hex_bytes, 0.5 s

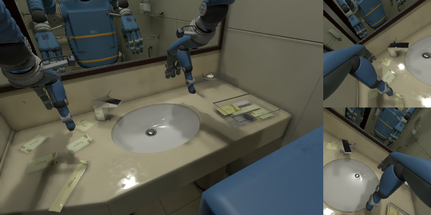R 67 318 712, 0 100 0, -45 0 89, 154, tips 26 -17 196, 37 167 199, 7 168 200, -22 168 194. L -388 361 540, 0 100 0, 45 0 -89, 153, tips 49 5 200, 38 -174 196, 7 -173 199, -22 -170 193. Camera 557, -2 54 84, 100 4 0

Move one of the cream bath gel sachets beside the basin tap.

7FD80A7FA8008008000008008008008008008008008008008008008008027F8804800800800B9E8690FB40E84B6496928084DA6387A053B633
